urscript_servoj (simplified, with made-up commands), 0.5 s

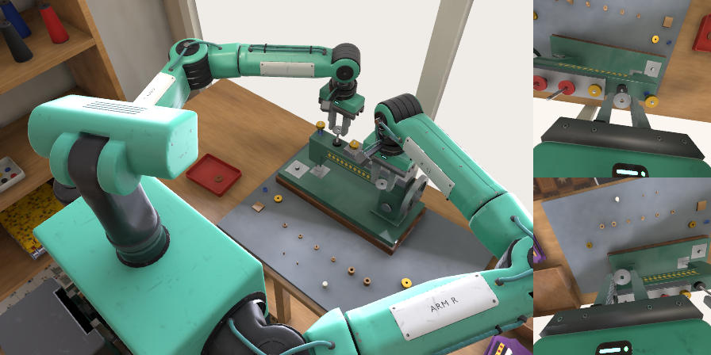R joints 99 34 -92 101 -83 92 -113, 579 -123 299, 0 0 -100, -1 100 0, 31. L joints 97 20 -94 76 96 -91 56, 681 78 280, -1 0 -100, -1 100 0, 31. Torso joints 734. Base. Camera -33 -382 1068, 44 47 -76, 68 -73 -6
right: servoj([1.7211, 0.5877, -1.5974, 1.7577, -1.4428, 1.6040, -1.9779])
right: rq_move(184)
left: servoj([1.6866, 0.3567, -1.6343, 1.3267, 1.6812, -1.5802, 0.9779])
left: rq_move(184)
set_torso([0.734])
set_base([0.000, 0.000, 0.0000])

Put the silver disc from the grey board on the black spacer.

right: rq_move(255)
left: servoj([1.6795, 0.3557, -1.6388, 1.3274, 1.6693, -1.5724, 0.9788])
left: rq_move(255)
set_base([0.000, 0.000, 0.0004])
